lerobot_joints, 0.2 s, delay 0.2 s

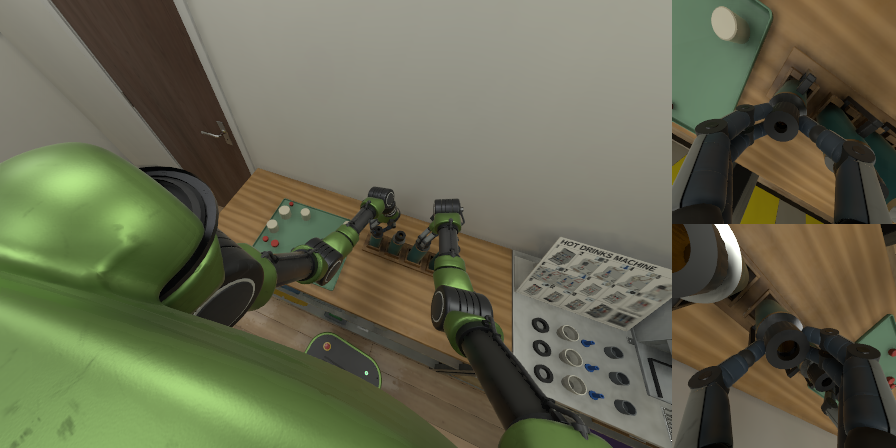R joints -16 36 50 -20 -68 -131, 662 -64 191, -21 11 -97, -85 46 24, 36, tips 0 -27 144, 12 27 146, -12 27 146. L joints -7 26 61 24 -67 126, 635 131 157, -10 14 -99, 56 -81 -17, 26, tips 0 22 144, 12 -20 146, -12 -21 146. Torso joints 828. Base. Head 31 58. Camera 96 36 1020, 46 27 -85, 51 -86 0
{"right_j1.pos": -16.2, "right_j2.pos": 35.7, "right_j3.pos": 50.3, "right_j4.pos": -19.5, "right_j5.pos": -67.9, "right_j6.pos": -130.8, "right_grip.pos": 29, "right_thumb_x.pos": 0.0, "right_thumb_y.pos": -26.7, "right_thumb_z.pos": 144.2, "right_index_x.pos": 11.5, "right_index_y.pos": 27.0, "right_index_z.pos": 146.1, "right_middle_x.pos": -11.5, "right_middle_y.pos": 26.6, "right_middle_z.pos": 146.0, "left_j1.pos": -6.9, "left_j2.pos": 25.8, "left_j3.pos": 60.9, "left_j4.pos": 24.0, "left_j5.pos": -67.4, "left_j6.pos": 125.7, "left_grip.pos": 20, "left_thumb_x.pos": 0.0, "left_thumb_y.pos": 22.1, "left_thumb_z.pos": 144.1, "left_index_x.pos": 11.5, "left_index_y.pos": -20.2, "left_index_z.pos": 145.7, "left_middle_x.pos": -11.5, "left_middle_y.pos": -21.4, "left_middle_z.pos": 145.8, "t1.pos": 828.4, "forward.pos": 0.0, "left.pos": 0.0, "turn_left.pos": 0.0, "pan.pos": 30.5, "tilt.pos": 57.6}

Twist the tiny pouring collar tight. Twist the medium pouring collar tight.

{"right_j1.pos": -16.5, "right_j2.pos": 37.6, "right_j3.pos": 46.9, "right_j4.pos": -26.1, "right_j5.pos": -81.9, "right_j6.pos": -93.5, "right_grip.pos": 17, "right_thumb_x.pos": 0.0, "right_thumb_y.pos": -7.3, "right_thumb_z.pos": 138.3, "right_index_x.pos": 11.5, "right_index_y.pos": 10.3, "right_index_z.pos": 141.9, "right_middle_x.pos": -11.5, "right_middle_y.pos": 10.8, "right_middle_z.pos": 141.9, "left_j1.pos": -6.1, "left_j2.pos": 29.5, "left_j3.pos": 54.6, "left_j4.pos": 30.2, "left_j5.pos": -83.5, "left_j6.pos": 89.0, "left_grip.pos": 9, "left_thumb_x.pos": 0.0, "left_thumb_y.pos": 4.0, "left_thumb_z.pos": 137.2, "left_index_x.pos": 11.5, "left_index_y.pos": -6.1, "left_index_z.pos": 141.3, "left_middle_x.pos": -11.5, "left_middle_y.pos": -5.8, "left_middle_z.pos": 140.7, "t1.pos": 828.4, "forward.pos": 0.0, "left.pos": 0.1, "turn_left.pos": 0.0, "pan.pos": 30.4, "tilt.pos": 57.6}
